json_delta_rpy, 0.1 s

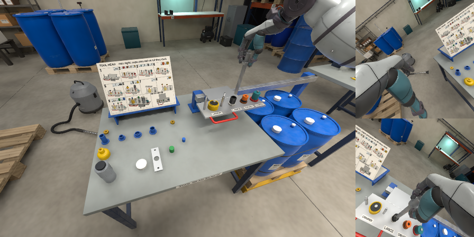R 752 -485 413, -1 0 -100, 100 3 -1, 26, tips 22 34 153, 34 81 154, 9 79 154. L 636 544 434, 1 0 -100, -100 -1 -1, 119, tips 21 14 152, 30 -130 154, 6 -130 154. Base. Head -14 44. Camera 219 -20 647, 70 -18 -69, -24 -97 0

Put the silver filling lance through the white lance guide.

{"right": {"position": {"x": -1.1, "y": -0.4, "z": -9.0}, "rotation": {"roll": 0.5, "pitch": -0.1, "yaw": 0.0}, "grip": 0.09}}
